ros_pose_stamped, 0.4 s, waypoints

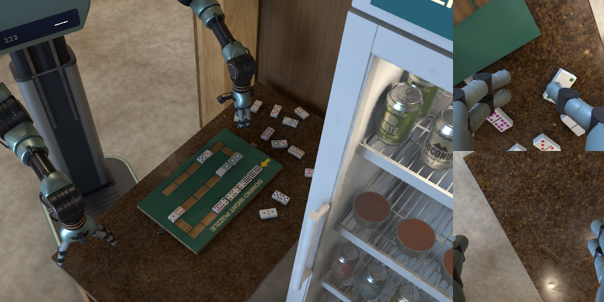R 580 -107 110, 0 0 -100, 0 100 0, 126, tips 0 -75 146, 12 74 147, -12 74 147. L 326 525 61, 0 0 -100, -98 21 0, 38, tips 0 28 146, 12 -27 147, -12 -27 147. Base. Camera 1370 -104 1398, -55 30 -78, 48 88 0
right_pose: {position: {x: 0.5797, y: -0.1073, z: 0.1104}, orientation: {x: 0.000, y: -1.000, z: 0.000, w: 0.001}}
right_gripper: {position: 0.1261}
right_thumb: {thumb_x: 0.0000, thumb_y: -0.0749, thumb_z: 0.1456}
right_index: {index_x: 0.0115, index_y: 0.0737, index_z: 0.1467}
right_middle: {middle_x: -0.0115, middle_y: 0.0737, middle_z: 0.1467}
left_pose: {position: {x: 0.3259, y: 0.5246, z: 0.0606}, orientation: {x: 0.628, y: -0.778, z: 0.002, w: 0.000}}
left_gripper: {position: 0.0377}
left_thumb: {thumb_x: 0.0000, thumb_y: 0.0282, thumb_z: 0.1459}
left_index: {index_x: 0.0115, index_y: -0.0267, index_z: 0.1468}
left_middle: {middle_x: -0.0115, middle_y: -0.0265, middle_z: 0.1468}
base: {forward: 0.0000, left: 0.0000, turn_left: 0.000}

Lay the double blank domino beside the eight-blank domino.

right_index: {index_x: 0.0115, index_y: 0.0736, index_z: 0.1468}
right_middle: {middle_x: -0.0115, middle_y: 0.0736, middle_z: 0.1468}
left_pose: {position: {x: 0.2775, y: 0.6020, z: 0.0587}, orientation: {x: 0.822, y: -0.569, z: 0.002, w: 0.001}}
left_gripper: {position: 0.0378}
left_thumb: {thumb_x: 0.0000, thumb_y: 0.0282, thumb_z: 0.1458}
left_index: {index_x: 0.0115, index_y: -0.0272, index_z: 0.1468}
left_middle: {middle_x: -0.0115, middle_y: -0.0267, middle_z: 0.1468}
base: {forward: 0.0001, left: 0.0000, turn_left: 0.000}
